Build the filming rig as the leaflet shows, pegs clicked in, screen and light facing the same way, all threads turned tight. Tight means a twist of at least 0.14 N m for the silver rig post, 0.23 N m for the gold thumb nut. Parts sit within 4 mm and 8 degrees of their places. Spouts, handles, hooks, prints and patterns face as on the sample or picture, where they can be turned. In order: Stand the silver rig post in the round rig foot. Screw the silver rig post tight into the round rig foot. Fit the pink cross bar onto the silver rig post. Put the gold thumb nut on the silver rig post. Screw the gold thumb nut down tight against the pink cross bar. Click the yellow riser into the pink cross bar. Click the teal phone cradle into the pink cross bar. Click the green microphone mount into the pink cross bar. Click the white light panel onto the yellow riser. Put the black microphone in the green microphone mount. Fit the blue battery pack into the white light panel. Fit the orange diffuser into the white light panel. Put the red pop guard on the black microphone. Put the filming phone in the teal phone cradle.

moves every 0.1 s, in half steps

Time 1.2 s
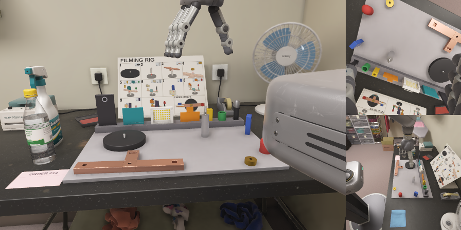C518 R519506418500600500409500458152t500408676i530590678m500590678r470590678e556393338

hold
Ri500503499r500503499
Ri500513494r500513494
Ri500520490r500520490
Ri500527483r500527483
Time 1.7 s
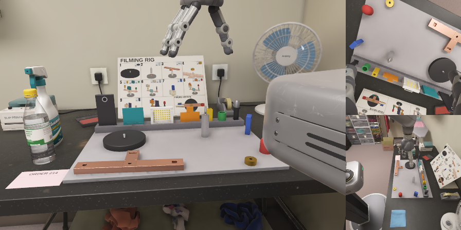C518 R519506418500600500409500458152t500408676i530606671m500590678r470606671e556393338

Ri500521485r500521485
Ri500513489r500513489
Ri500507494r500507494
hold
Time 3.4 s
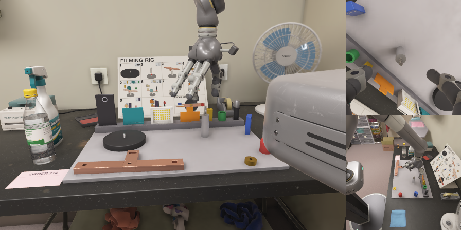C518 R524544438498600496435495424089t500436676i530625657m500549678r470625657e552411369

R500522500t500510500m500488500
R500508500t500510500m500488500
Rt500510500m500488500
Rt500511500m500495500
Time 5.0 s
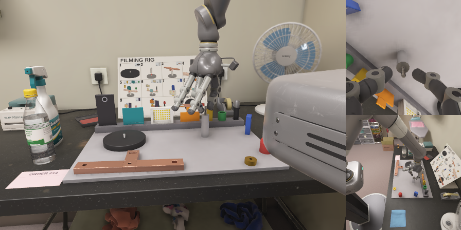C518 R525553438497600496436495424033t500469676i530624658m500525678r470624658e551416374

R500540500
R500528500i500502498r500502498
R500522500t500504500i500502498m500497500r500502498
R500512500t500505500m500496500
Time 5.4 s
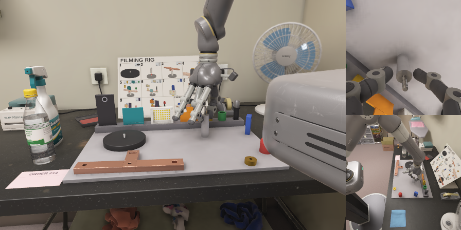C518 R525562438497600496436495424032t500471676i530623659m500527678r470623659e550420378

R500506500m500496500
Rt500505500m500496500
Rt500505500m500496500
Rt500501500m500499500
Rt500504498i500501499m500492497r500501499
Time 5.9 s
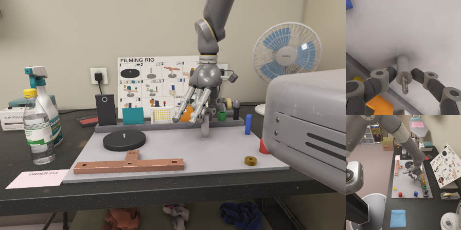C518 R525562438497600497436495424023t500476676i530622659m500523678r470622659e550420378

R500498500t500509496i500497502m500484494r500497502
R500488500t500514495i500494505m500478492r500494505
R497478500500498500500i500492506m500480492r500492506e494488486
R484470496500496500500t500514495i500494504m500480492r500494504
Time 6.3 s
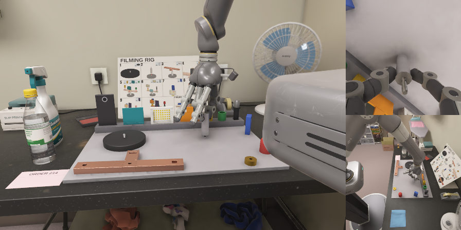C518 R525560438497600497436495423020t500477675i530614666m500520677r470614666e550419377

R464468494500490500500i500496503r500496503
R436476492500476500500
R413488488499460499500
R402492488500448500500i500500499r500500499
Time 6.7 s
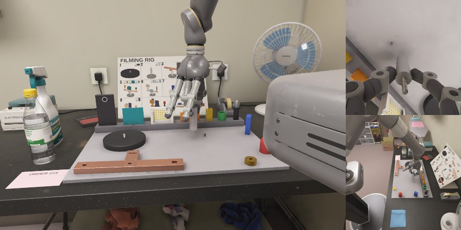C518 R512555436498600496451495413020t500477675i530609670m500521677r470609670e545418374

R400490487500444500500
R400488487500444500500i500499501r500499501
R400490487500444500500i500493504r500493504
R400490487501446501500
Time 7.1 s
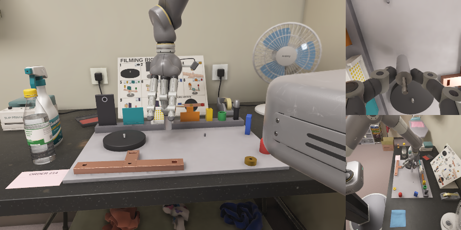C518 R490553433500600495492495400020t500477675i530606671m500521677r470606671e538422375

R402490485501446501500i500497502r500497502
R400490487501444501500i500498501r500498501
R403492487499446501500
R412494489499458501500i500499500r500499500e468538511
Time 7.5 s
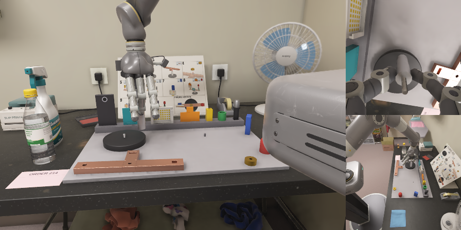C518 R471551430501600496529495404020t500477675i530601674m500521677r470601674e529429376

R426498491501472501500i500499500r500499500e476536514
R450506495501486501500i500498501r500498501e482528511
R473512497e486520506
R491510497i500497501r500497501
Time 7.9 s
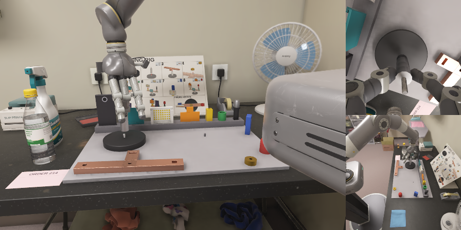C518 R457552428502600496546495411020t500477675i530599675m500521677r470599675e524436378

R499502499501500501500
hold
Ri500498501r500498501
R500500500
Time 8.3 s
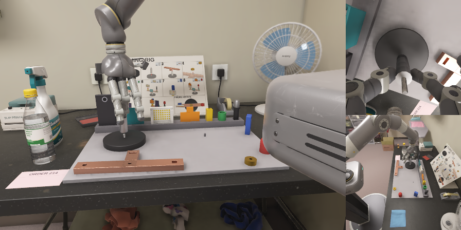C518 R456553428502600496546496411020t500477675i530596676m500521677r470596676e524436378

R500504500
R500506500
R500506500501500499500
R500506500
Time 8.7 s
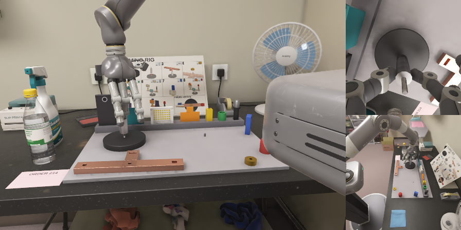C518 R456554428502600497546496411020t500477675i530595677m500521677r470595677e524436378

R500506497
R500508500
R500508500
R500508500
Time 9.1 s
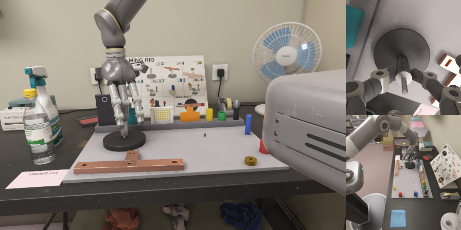C518 R456556428502600497546496411020t500477675i530595677m500521677r470595677e523437379

R500508500
R500508500
hold
hold
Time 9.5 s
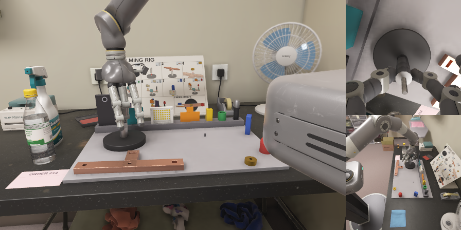C518 R456557428502600497546496411020t500477675i530595677m500521677r470595677e523438379

R500502500500526500500t500512496m500481493
R500502500500554500500m500482494
R501502499500580500500t500511496m500483494
R503502500500598500500m500484494
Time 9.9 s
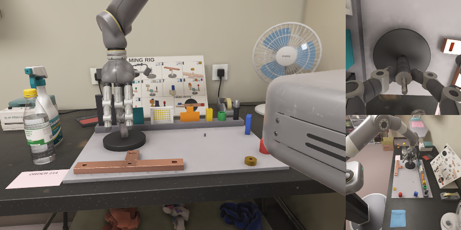C518 R456557428500600496501496400020t500477675i530595677m500521677r470595677e522437378

R501502499499604499500t500510497
R501502499497606500500m500485495
R501502499500606500500
R501502499500604500500
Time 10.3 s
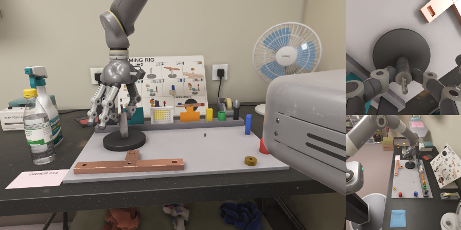C518 R456557428497600497429496430020t500477675i530595677m500521677r470595677e519435374

R503504497500604500500
R503504497500606500500
R500502497499608499500e469492466
R500504497499608499500t500509497m500486495
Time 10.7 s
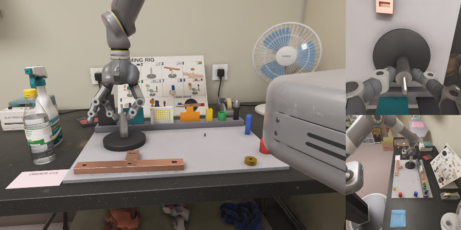C518 R457557428496600499400496494020t500477675i530595677m500521677r470595677e514432368

R500504497500596500500t500505499m500493498
R500504497500576500500t500499500m500500501
R500504497500548500500t500498500m500502500
R500504497500520500500t500497500m500503500
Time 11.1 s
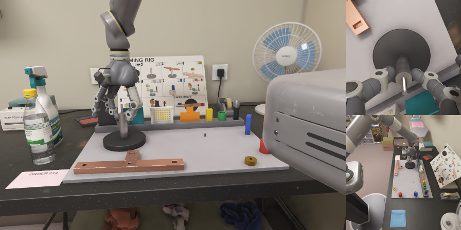C518 R457557428496600502414496551024t500475676i530595677m500523678r470595677e509432362

Rt500496500m500504500
Rm500503500
Ri500509496r500509496
R499500499500484500500i500517491m500502500r500517491
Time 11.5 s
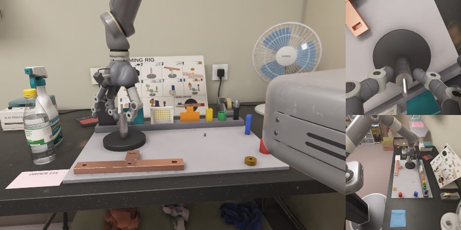C518 R457558427496600502413496550031t500472676i530600674m500526678r470600674e509432362

R500498500500460500500t500499500i500517490r500517490
R501498501500434500500t500499500i500514491r500514491
R500498503500412500500i500512491r500512491
R499498501501400499500i500510491r500510491
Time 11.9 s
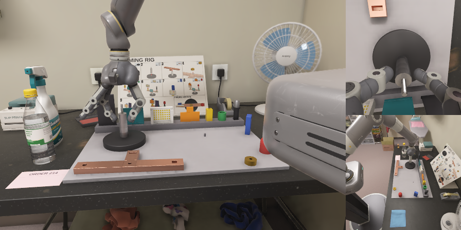C518 R456557427496600500400496496033t500471676i530618663m500527678r470618663e513432367

R500498500501398499500i500507493r500507493
R499498499500396500500i500505496r500505496e519508523
R500500500500396500500
R500500500500398500500
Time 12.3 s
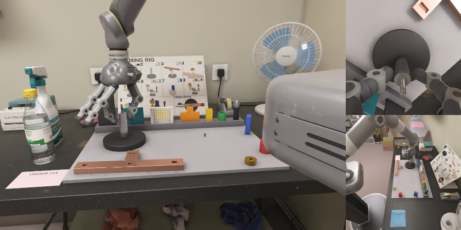C518 R456557427498600498433497426033t500471676i530625657m500527678r470625657e518434372

R500500500500398500500
R501500501500398500500
R500500500500396500500
R500500500500396500500i500501499r500501499
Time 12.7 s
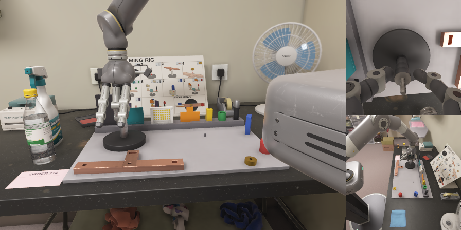C518 R456557427500600497506497400033t500471676i530624658m500527678r470624658e522436377

R500500500500398500500t500501500m500499500
R500500500500420500500t500505500m500495500
R500500500500452500500e521512519
R500500500500474500500t500505500m500495500e537520534
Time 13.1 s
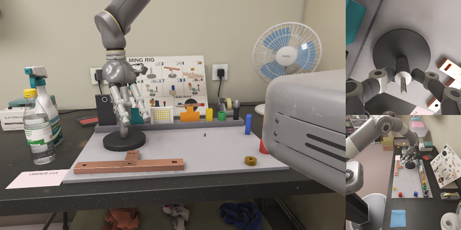C518 R456557427502600497555497417026t500474676i530623658m500523678r470623658e526438381

R501502499499480501500t500499500m500495500e547530544
R501502499499480501500t500499500m500495500e554544550
R500500500500482500500t500503499i500501499m500497499r500501499e553552549
R500498503t500509498i500498501m500493497r500498501
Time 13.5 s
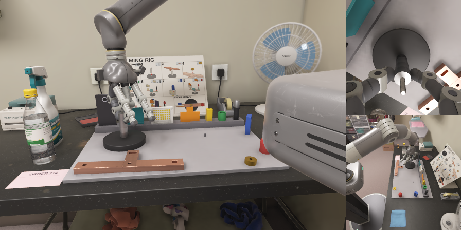C518 R456557427502600497566496425023t500474676i530623659m500521678r470623659e536447391

Rt500513496i500494505m500487494r500494505
Ri500492506m500485494r500492506
Rt500511496i500493505m500484494r500493505
R500498500500506500500i500496503r500496503e506502503
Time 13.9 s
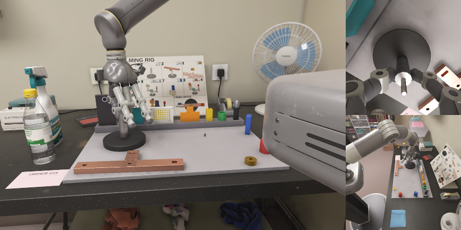C518 R456557427502600497565496424021t500476676i530609670m500520678r470608670e537448392

R500498500500528500500i500499501r500499501
R500498500500554500500
R501498499500578500500
R501498499500592500500e490478485
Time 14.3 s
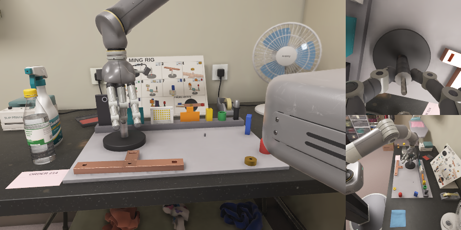C518 R456557427501600497524496403021t500476676i530609670m500520678r470609670e537447392

R501498499500598500500e475466474
R500498500500600500500
R500498500500600500500
R501498499500598500500
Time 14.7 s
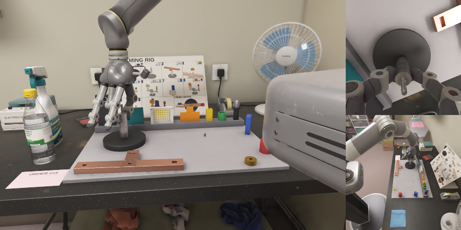C518 R456557428498600497451497413021t500476676i530609670m500520678r470609670e534442387

R501498499500598500500
R501498499500600500500
R501498499500600500500i500499501r500499501
R501498499500598500500
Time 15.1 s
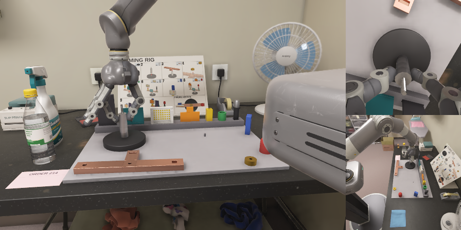C518 R456557428497600499408497462021t500476676i530609670m500520678r470609670e531437384

R500498497499598501500
R500498497499598501500t500510497m500485495
R500498497499588499500t500505499m500493498
R499498499499570499500t500499500m500499500
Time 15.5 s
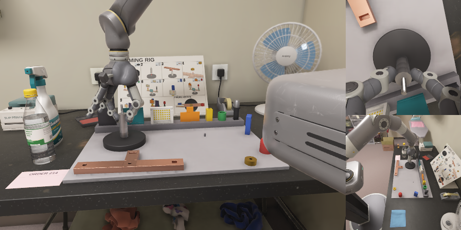C518 R456557428497600501408497539022t500476676i530606672m500521678r470606672e526434379

R499500499500544500500t500498500m500501500
Rt500497500m500503500
Rt500497500m500504500
R501500499500500500500t500497500
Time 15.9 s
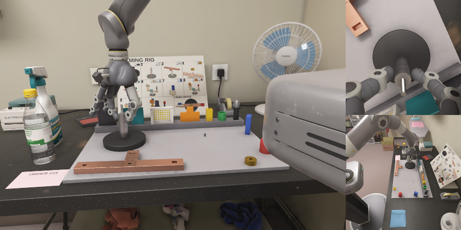C518 R456557427497600502414496551028t500472676i530606672m500524678r470606672e525434377

Ri500505496m500503500r500505496
Ri500512492r500512492
R500500500500484500500i500510493m500502500r500510493
R500500500500460500500i500515488r500515488
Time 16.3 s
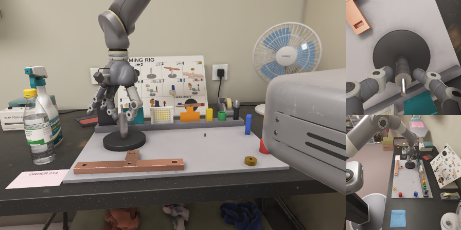C518 R456557427497600502410496543033t500471676i530614666m500527678r470614666e525434378

R501500501500436500500i500509492r500510492
R500500500500416500500i500509492r500509492
R499498501500404500500i500507494r500505496
R500498500500402500500r500504496
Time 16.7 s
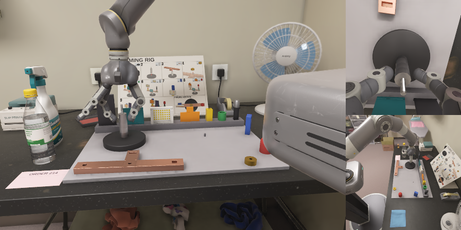C518 R456557427497600499402497479033t500471676i530621660m500527678r470622660e529436382

R501500501500402500500
R500500500500402500500i500503497
R500500500500402500500
R500500500500402500500
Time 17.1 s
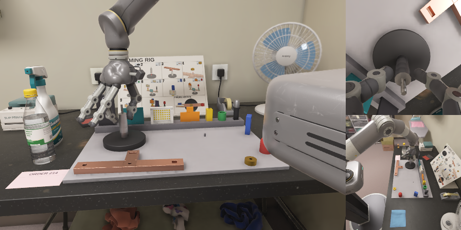C518 R456557427498600497436497424033t500471676i530622659m500527678r470624657e532440385

R500498500500402500500i500503497
R500500500500400500500i500504496
R500502500500400500500
R500500500500402500500e510516512
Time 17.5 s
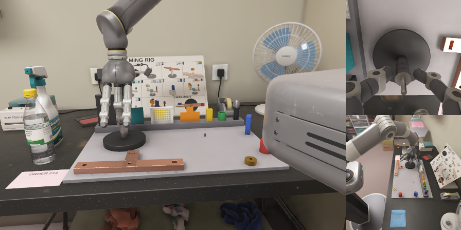C518 R457557427501600497507496400033t500471676i530622659m500527678r470624657e534443388

R500498500500406500500t500505500i500503497m500495500
R500500500500430500500m500494500
R500500500500454500500t500505500i500503497m500494500
R499500499500464500500t500505500m500494500e518522516
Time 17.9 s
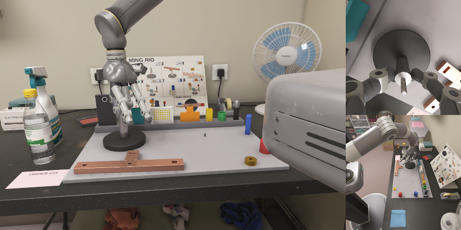C518 R457557427503600497561496421024t500475676i530621660m500522679r470624657e535445390

R499500499500478500500t500500499m500498500e525526520
R501500501499492501500t500504498i500503497m500494497r500499501
Rt500508497i500499500m500488495r500494505
R500500500t500512496i500495504m500483493r500493506
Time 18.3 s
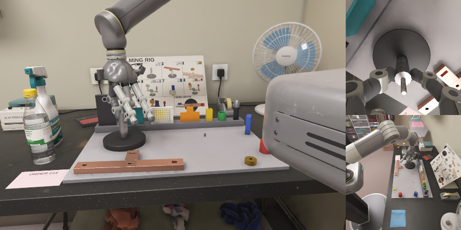C518 R456557427502600497566496425022t500475676i530618663m500520678r470621660e538449393

R500500500500502500500i500494505m500484494r500492506
R500498500500520500500i500495504r500492506
R500498500500544500500i500496503r500492506
R500500500500570500500r500492505
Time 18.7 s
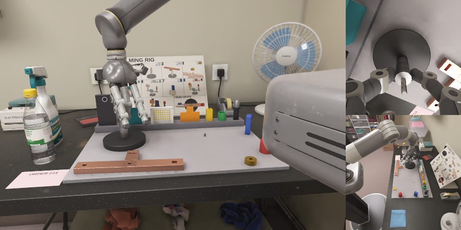C518 R456557427501600497547496412021t500476675i530611668m500520678r470612667e538448392

R501500499500588500500i500497502r500492505
R501500499500596500500r500492505e479470478
R500500500499598499500r500492505
R500498500499600499500i500499500r500492504e481476479
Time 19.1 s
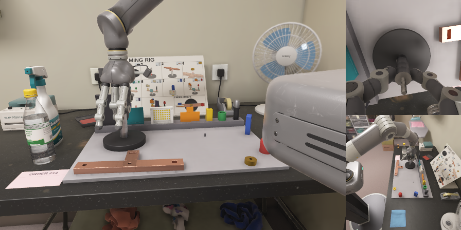C518 R456557427499600496476496403021t500476675i530608670m500520678r470602673e535443389

R501498499500600500500i500499501r500493503
R501500499500598500500i500497502r500494503
R501500499500598500500i500496502
R500500500500598500500i500499501
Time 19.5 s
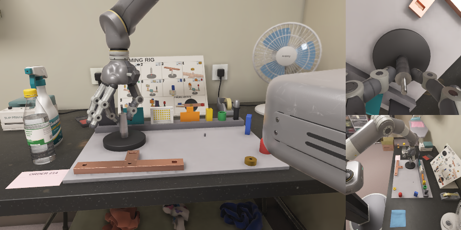C518 R456557427497600498421496439021t500476675i530605672m500520678r470596676e532439385

R499500499500600500500i500499500
R500500497499600499500i500498501
R500500497499598499500i500499500
R500500497500592500500t500507498i500499500m500490497
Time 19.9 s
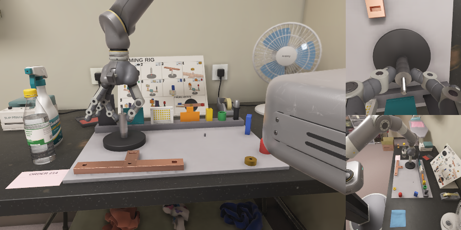C518 R456557428497600501402497519021t500476675i530603673m500520678r470595677e528435380

R500500497500578500500t500502499i500501500m500497499
R499500499500556500500t500499500i500501500m500501500
R499500499500528500500t500497500m500502500
Rt500497500m500503500
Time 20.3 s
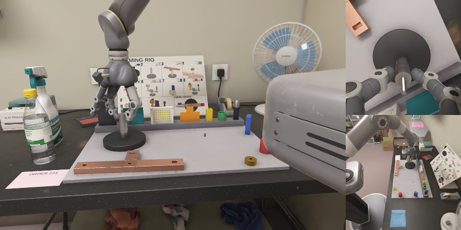C518 R456557428497600502414497551025t500474676i530604673m500522678r470595677e524434377

Rt500496500m500504500
Ri500503498m500504500r500504498
Ri500510493r500516491
R500500500500492500500i500515489r500519489
